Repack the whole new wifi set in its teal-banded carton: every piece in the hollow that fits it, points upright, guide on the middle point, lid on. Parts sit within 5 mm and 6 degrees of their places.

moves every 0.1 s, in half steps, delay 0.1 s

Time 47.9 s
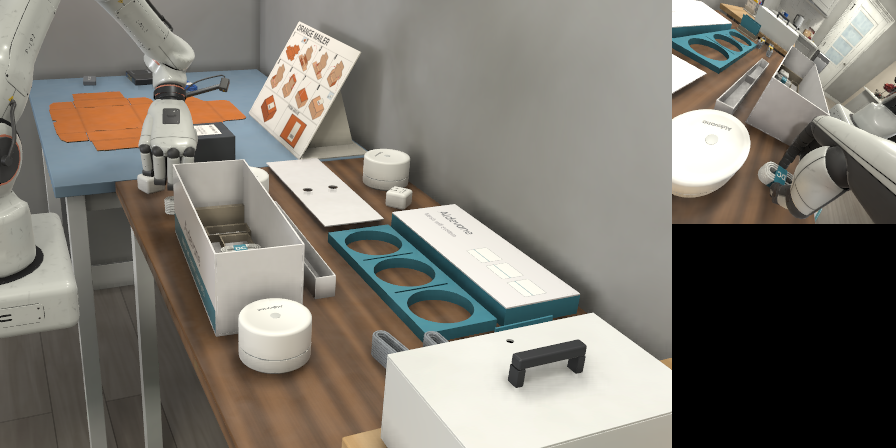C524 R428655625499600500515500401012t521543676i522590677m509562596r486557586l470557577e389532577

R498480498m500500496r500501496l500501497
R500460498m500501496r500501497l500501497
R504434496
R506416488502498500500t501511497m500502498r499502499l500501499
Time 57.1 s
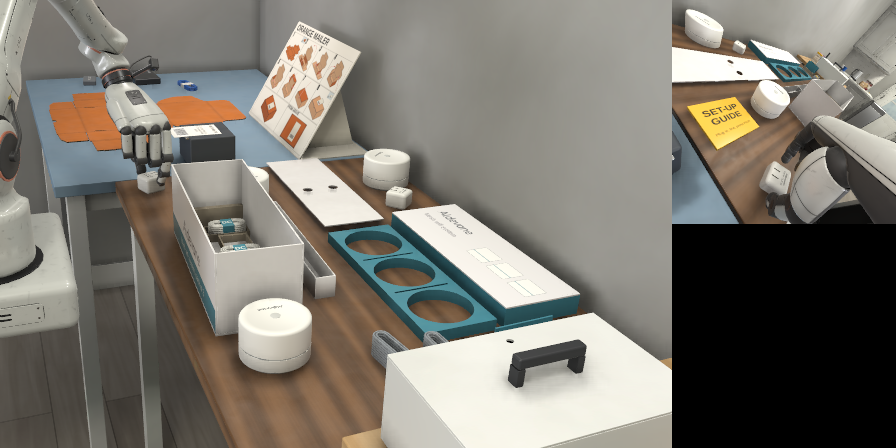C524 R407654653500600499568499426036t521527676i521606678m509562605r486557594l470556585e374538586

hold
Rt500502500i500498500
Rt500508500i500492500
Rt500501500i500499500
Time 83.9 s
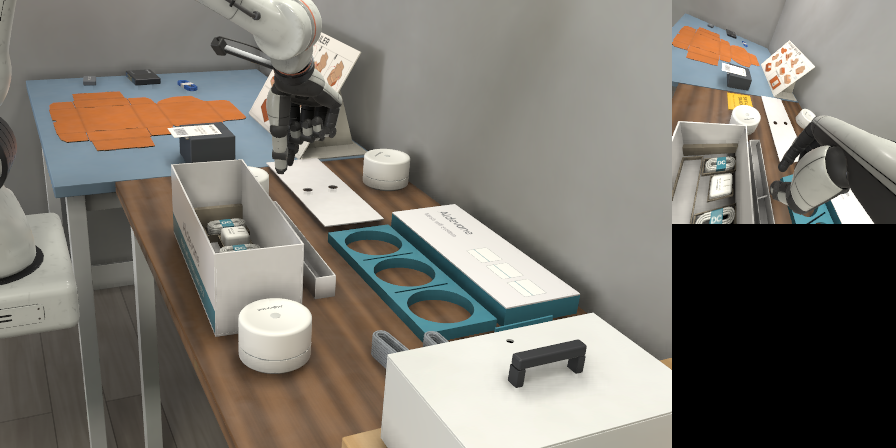C524 R483619580490599500517502599007t521546677i522587678m509562605r486557594l469556585e399516528

R518570498502436504500
R512566498500454504500
R506550498500472502500
R500526498500488502500
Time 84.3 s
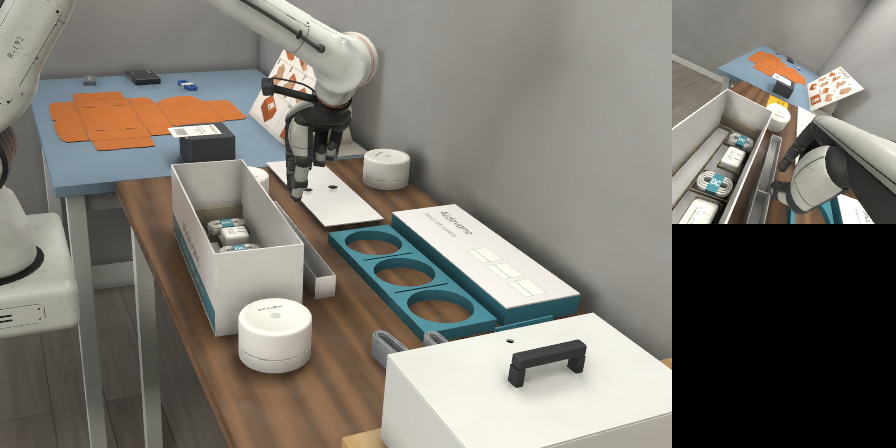C524 R487632580488599497476500597007t521546677i522587678m509562605r486557594l469556585e417525532

R500514498500494500500
R500504498500498500500
hold
hold
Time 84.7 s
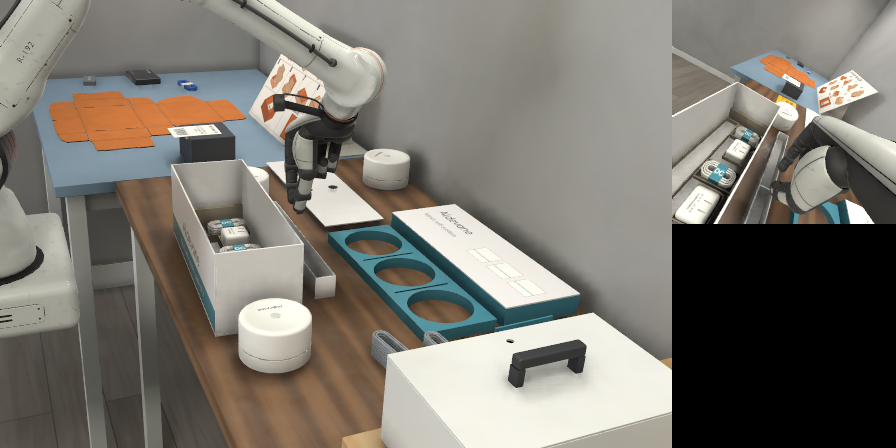C524 R487635580488599497472500596007t521546677i522587678m509562605r486557594l469556585e419526533

hold
hold
R498520498
R498544500
R498556500
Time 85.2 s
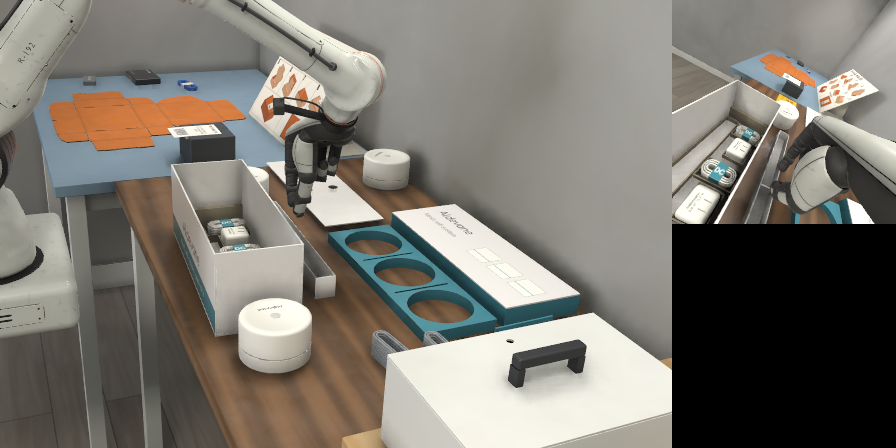C524 R487640580488599497472500596007t521546677i522587678m509562605r486557594l469556585e421528533

R498556498
R498548498
R498538498
R498528500
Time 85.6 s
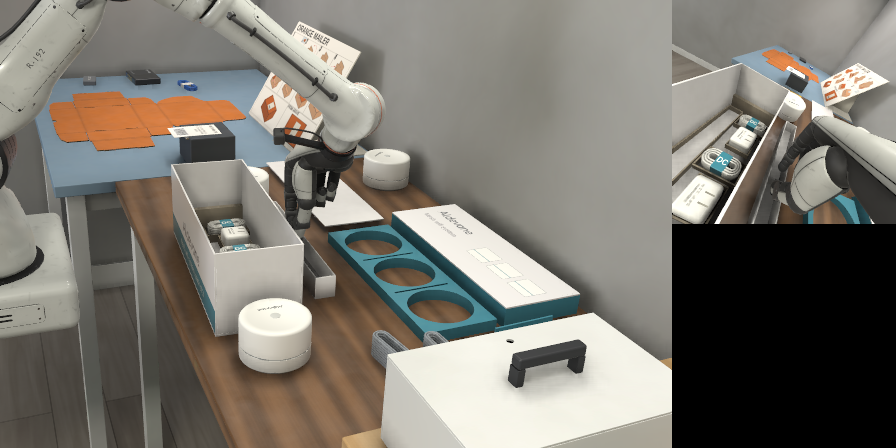C524 R487651580487599496472500596007t521546677i522587678m509562605r486557594l469556585e426531534

R498522500
hold
R498502498
hold
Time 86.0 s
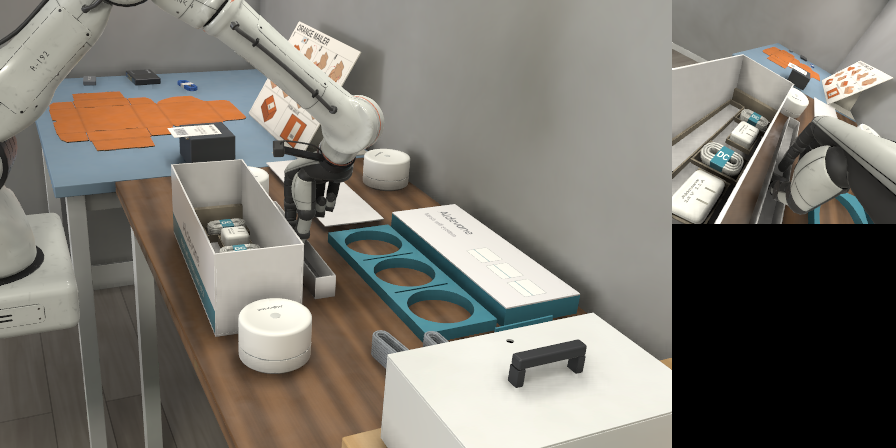C524 R487654580488599496472500596007t521546677i522587678m509562605r486557594l469556585e427532534

Rt500504500i500498501
Rt500506500i500496501
Rt500506500i501495500
Rt500506500i501492500
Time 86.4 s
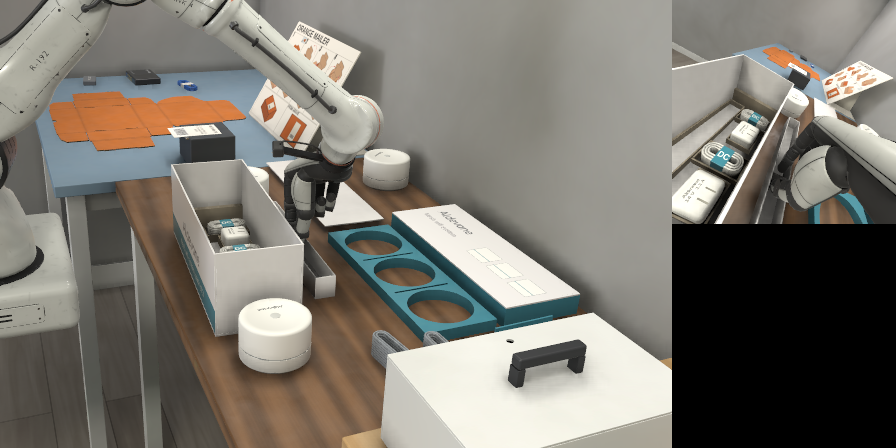C524 R487654580488599497472500596000t521551677i522583679m509562605r486557594l469556585e427532534

Rt500505500i501493500
Rt500505500i501493500
Rt500505499i501495499
Rt500505498i501492497m500500499r500500498l501500499
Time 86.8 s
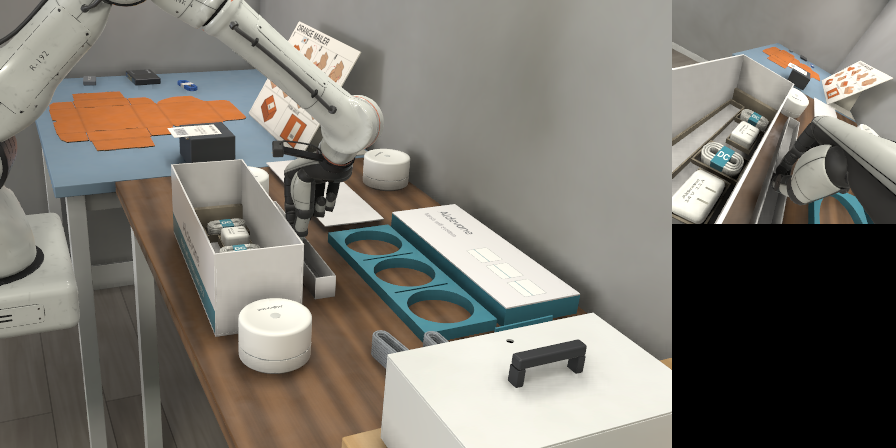C524 R487654580488599497472500596000t522556677i523577679m509562605r486557594l469556585e427532534

Rt501511496i502488495m500499495r500500496l501500496
Rt501515495i502484494r500500496
Rt501515495m500500495r500500496l501501496
Rm500500495r500500496l501501496
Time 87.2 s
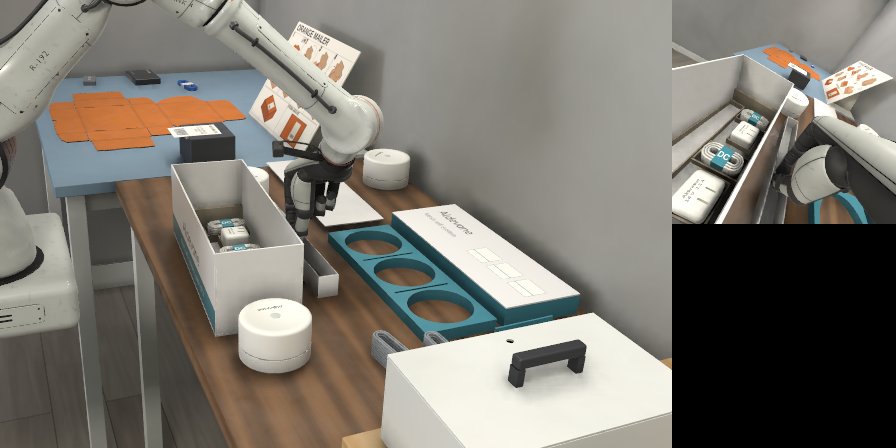C524 R487654580488599497472500596000t521557677i523575678m509561600r486557590l470556581e427532534

Rr500500496
Rm500500496r500501496l500501497
R498498500m500500496r500501496l500501497
hold
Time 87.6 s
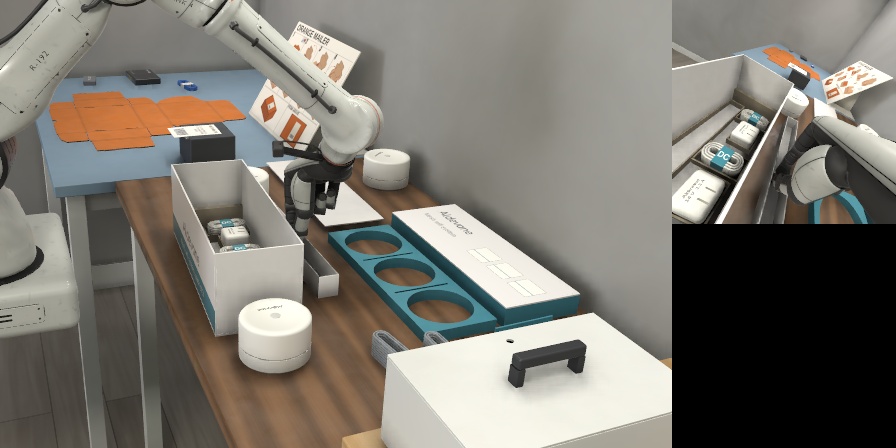C524 R487654580488599497472500596000t521557677i523575678m509562595r486558585l470558576e427532534

Rm500500496r500501496l500501497
hold
Rm500501497r499501497l500501498
R498490500
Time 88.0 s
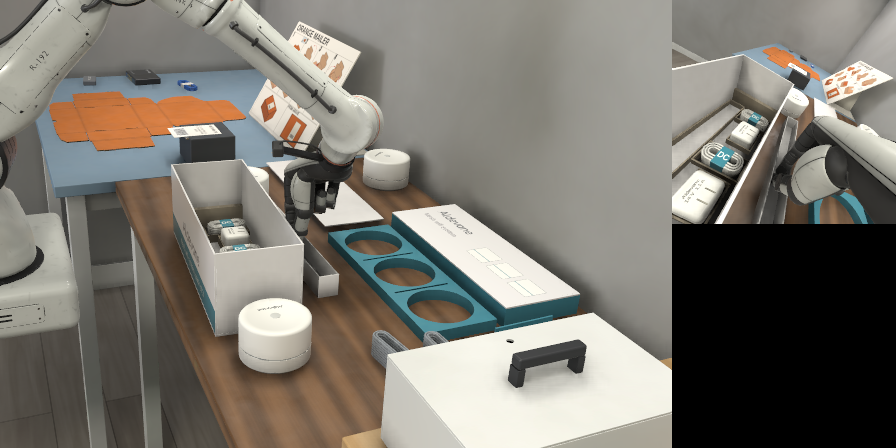C524 R487654580488599497472500596000t521557677i523575678m509562591r486558581l469559573e427532534

R500474500t502515495m500502498r499502499l500501499
R500454498
R498434498
R496418496
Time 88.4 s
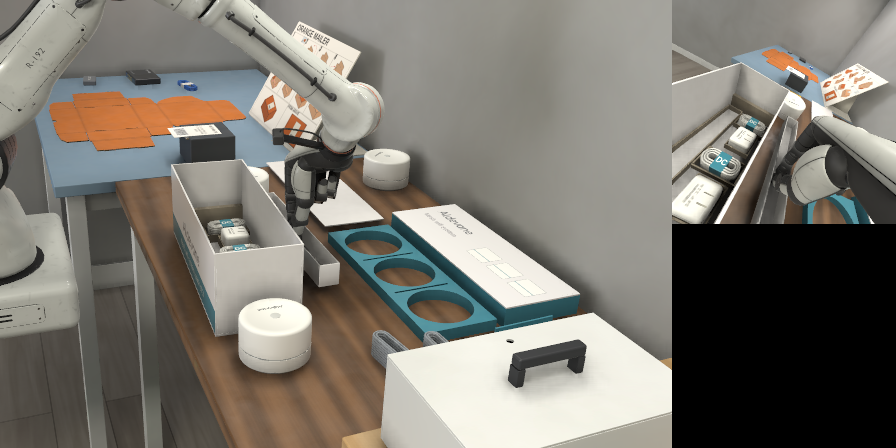C524 R487645580488599497472500596000t521557677i523575678m509564589r485560580l469560572e423529533

R494406496
R492404494500500502500
R490404492498500504500
R476410484498502506500
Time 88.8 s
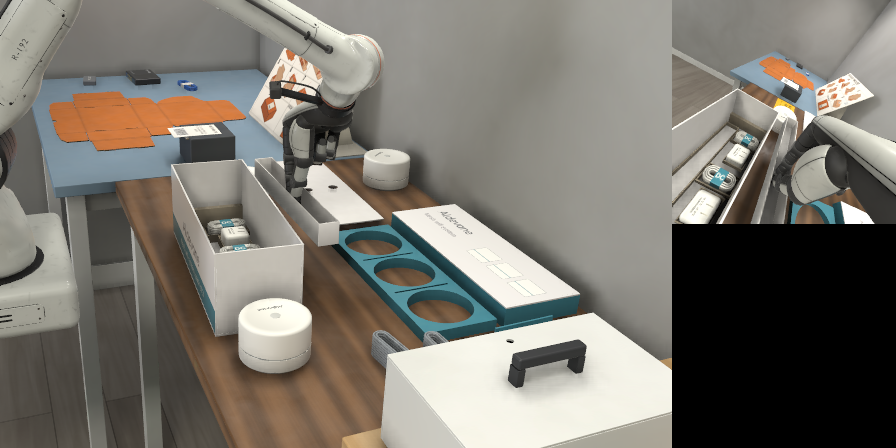C524 R486624579488599497472500596000t521557677i523575678m509564589r485560580l469560572e414523531

R458426470496502506500
R439446455494504508500
R427474449494504510500
R423494445494504512500
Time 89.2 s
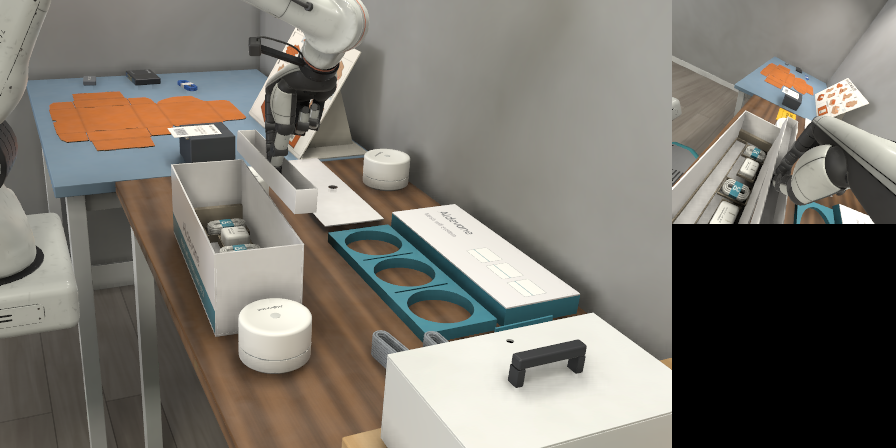C524 R474613570484599494474501597000t521557677i523575678m509564589r485560580l469560572e401516527

R421500443494504514500
R433500451494504512500
R452500465494502508500
R470500480496502506500
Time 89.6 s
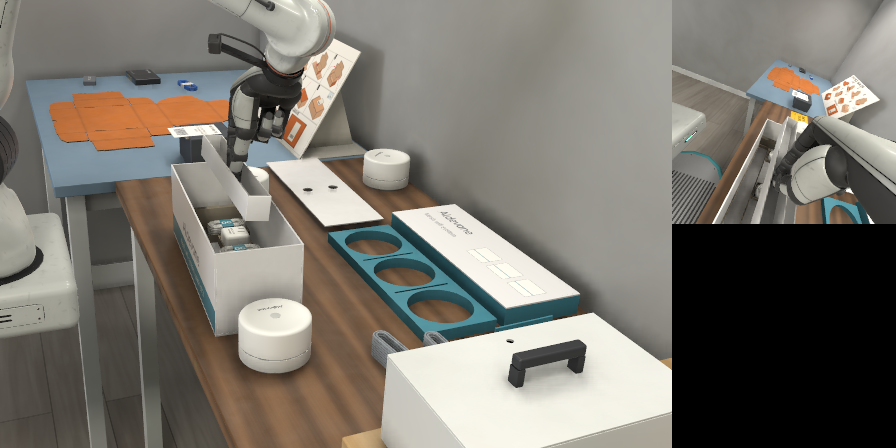C524 R460613560477597492477503597000t521557677i523575678m509564589r485560580l469560572e391513524

R482500488
R492500494
hold
R498500498
